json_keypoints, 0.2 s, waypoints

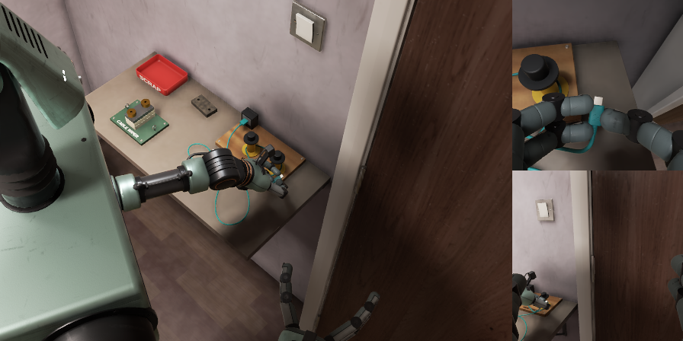R 410 -95 335, 70 71 7, 71 -70 4, 126, tips 0 -75 146, 12 74 147, -12 74 147. L 506 297 71, 68 15 -72, 22 -97 0, 5, tips 0 11 130, 12 -11 132, -12 -11 129. Base. Camera 134 -403 1195, 24 54 -81, 93 -38 2
{"right": {"points": [325.7, -180.7, 326.8, 357.6, -44.0, 332.2, 461.5, -146.6, 337.9], "thumb": [0.0, -74.9, 145.6], "index": [11.5, 73.6, 146.7], "middle": [-11.5, 73.6, 146.7]}, "left": {"points": [424.7, 279.0, 157.2, 509.1, 285.5, 71.2, 503.6, 309.5, 71.2], "thumb": [0.0, 10.8, 129.8], "index": [11.5, -11.4, 132.2], "middle": [-11.5, -10.5, 129.1]}, "base": [0.0, 0.0, 0.000]}

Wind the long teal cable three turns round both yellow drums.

{"right": {"points": [326.2, -180.5, 326.7, 358.1, -43.8, 332.0, 462.0, -146.3, 337.8]}, "left": {"points": [475.5, 271.1, 158.0, 561.5, 283.6, 74.7, 556.4, 302.9, 74.6], "thumb": [0.0, -4.5, 119.2], "index": [11.5, 5.3, 122.6], "middle": [-11.5, -2.1, 123.8]}, "base": [0.1, 0.0, 0.000]}
